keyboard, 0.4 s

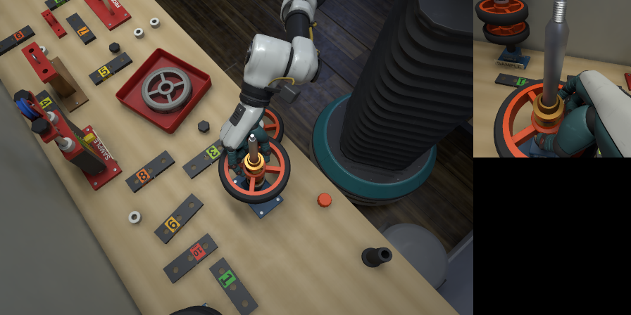R -15 647 233, 26 86 -44, -86 0 -51, 27, tips 14 17 124, 14 74 125, 6 45 63, -10 43 56, -22 42 51. Base. Camera 1626, -7 93 36, 100 8 0

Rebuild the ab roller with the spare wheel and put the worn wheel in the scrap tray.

> f29 x15
